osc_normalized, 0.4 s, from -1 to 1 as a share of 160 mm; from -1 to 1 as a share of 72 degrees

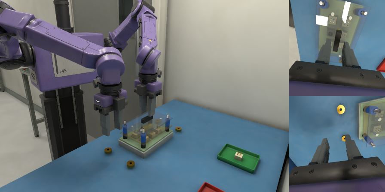R 563 -76 137, -1 0 -100, -15 99 0, 42. L 535 101 135, 0 0 -100, 99 16 0, 30. Base. Camera 1048 -372 457, -70 62 -35, 66 75 1

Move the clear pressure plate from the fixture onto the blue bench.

[0.002, 0.001, 0.000, 0.000, 0.000, 0.000, 0.11, 0.003, 0.001, -0.026, 0.000, 0.000, 0.000, 0.37, 0.000, 0.000, 0.000]
